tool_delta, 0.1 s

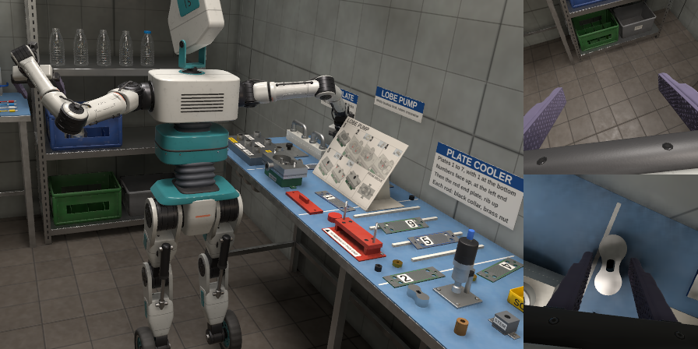R 464 809 2399, 18 97 15, 64 0 -77, 50. L -788 499 1966, -6 66 75, 98 -10 17, 128. Base. Camera 833, 3 36 93, 100 -9 0

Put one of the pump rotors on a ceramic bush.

R500500500500500500465 L500500500 B500500500
